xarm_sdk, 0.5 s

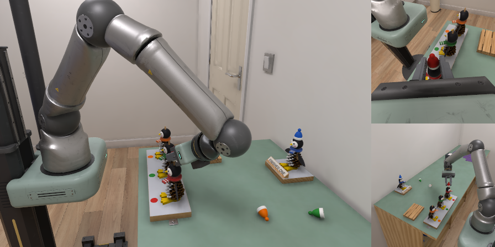R 378 -182 165, -42 74 -52, 87 50 1, 27. Base. Camera 303 -783 485, 16 92 -35, 99 -17 0
arm.set_servo_cartesian([377.7, -182.5, 165.3, 179.4, -58.5, 120.5])
arm.set_gripper_position(206)
base.move(0.0, 0.0, 0.0)

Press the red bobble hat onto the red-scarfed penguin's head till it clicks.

arm.set_servo_cartesian([376.0, -181.1, 162.3, 180.4, -59.3, 120.1])
arm.set_gripper_position(0)
base.move(0.0, 0.1, 0.0)
